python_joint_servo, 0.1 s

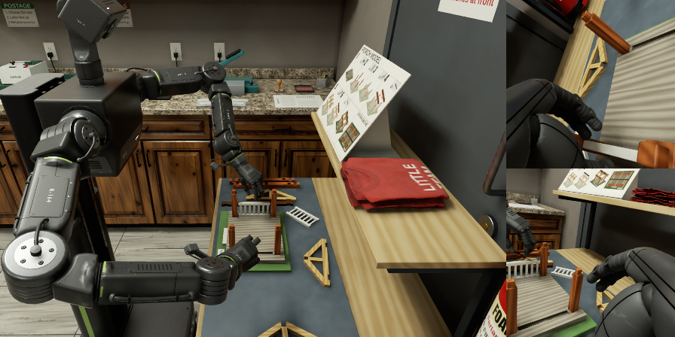R joints 19 74 -37 96 144 -50 -51, 446 -282 207, -14 64 -76, 76 56 33, 73, tips 13 -4 104, 20 82 105, 5 82 105, -8 34 56, -18 33 50. L joints 91 39 -125 116 23 -41 69, 483 83 134, 17 8 -98, -71 70 -7, 28, tips 13 -19 104, 19 -60 106, 5 -60 105, -8 -34 55, -18 -33 50. Torso joints 748. Base. Camera 481 -918 812, 0 87 -50, 100 0 0
right.servo_j([0.335, 1.296, -0.642, 1.668, 2.507, -0.870, -0.895])
right.gripper.move(0.073)
right.move_thumb(0.013, -0.004, 0.104)
right.move_index(0.020, 0.082, 0.105)
right.move_middle(0.005, 0.082, 0.105)
right.move_ring(-0.008, 0.034, 0.056)
right.move_little(-0.018, 0.033, 0.050)
left.servo_j([1.587, 0.678, -2.184, 2.020, 0.400, -0.708, 1.197])
left.gripper.move(0.028)
left.move_thumb(0.013, -0.019, 0.104)
left.move_index(0.019, -0.060, 0.106)
left.move_middle(0.005, -0.060, 0.105)
left.move_ring(-0.008, -0.034, 0.055)
left.move_little(-0.018, -0.033, 0.050)
torso.move(0.748)
base.move(0.000, 0.000, 0.000)

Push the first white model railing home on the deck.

right.move_ring(-0.008, 0.034, 0.055)
left.servo_j([1.536, 0.672, -2.115, 2.032, 0.417, -0.858, 1.329])
left.gripper.move(0.029)
left.move_thumb(0.013, -0.019, 0.105)
left.move_index(0.020, -0.060, 0.105)
